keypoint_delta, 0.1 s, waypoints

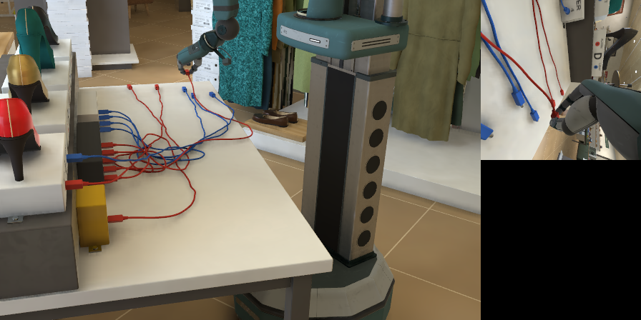R -170 547 1958, -14 75 64, -97 3 -25, 2, tips 15 34 124, 16 57 126, 6 44 65. Base. Camera 628, 1 41 91, 100 -2 0

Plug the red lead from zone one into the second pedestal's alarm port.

R456471452476499497487500494t501509497i502491496m500501498 B500500499
